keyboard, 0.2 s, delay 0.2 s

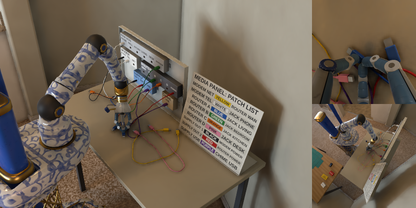R -172 1234 1416, 4 87 -49, -6 50 87, 6, tips 0 -19 147, 7 1 143, -7 1 143. Base. Camera 2030, 0 60 80, 100 0 0

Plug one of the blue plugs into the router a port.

> a2 r36 w3 q8 x2 thumb 0 -2 1
